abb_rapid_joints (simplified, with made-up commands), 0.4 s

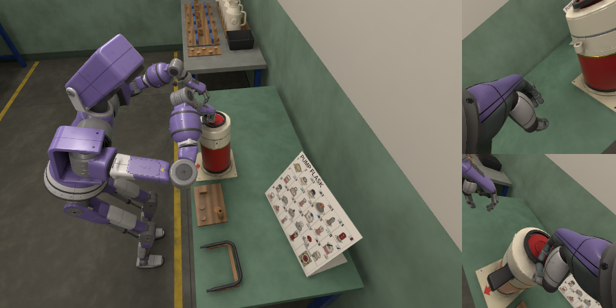R joints 100 14 -62 112 51 -97 52, 465 77 327, -2 -1 -100, 87 50 -2, 0, tips 18 35 106, 19 55 107, 7 46 62, -10 43 56. L joints 26 57 16 119 60 -81 7, 450 370 234, 0 0 -100, -98 18 0, 33, tips 15 -22 124, 24 -71 126, 7 -71 126, -10 -41 66. Torso joints 427. Base. Camera 448 -817 1122, 10 66 -75, 99 -14 0
T_ROB_R: MoveAbsJ [99.7,14.3,-62.2,112.0,51.4,-97.3,52.3], v10, fine, tool0;
T_ROB_R: g_MoveTo 0.0;
T_ROB_R: Set_thumb [17.7,35.3,105.9];
T_ROB_R: Set_index [18.7,54.9,107.5];
T_ROB_R: Set_middle [6.6,45.5,62.4];
T_ROB_R: Set_ring [-9.8,42.6,55.8];
T_ROB_L: MoveAbsJ [26.1,56.5,16.3,119.0,60.5,-81.0,6.7], v10, fine, tool0;
T_ROB_L: g_MoveTo 33.2;
T_ROB_L: Set_thumb [14.9,-22.4,124.4];
T_ROB_L: Set_index [23.6,-70.7,125.5];
T_ROB_L: Set_middle [6.6,-70.6,125.7];
T_ROB_L: Set_ring [-10.0,-40.5,66.0];
Set_torso [426.7];
Set_base [0.0,0.0,0.0];

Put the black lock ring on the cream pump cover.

T_ROB_R: MoveAbsJ [99.6,14.4,-62.3,112.0,51.2,-97.1,52.2], v10, fine, tool0;
T_ROB_R: Set_thumb [16.7,35.3,105.9];
T_ROB_R: Set_index [18.7,53.9,107.5];
T_ROB_R: Set_middle [6.6,45.6,62.4];
T_ROB_R: Set_ring [-9.8,42.6,55.7];
T_ROB_L: g_MoveTo 33.0;
T_ROB_L: Set_thumb [14.6,-22.0,124.4];
T_ROB_L: Set_index [23.6,-70.6,125.5];
T_ROB_L: Set_middle [6.8,-71.0,126.0];
T_ROB_L: Set_ring [-10.0,-40.5,65.4];
Set_base [0.1,0.1,0.0];
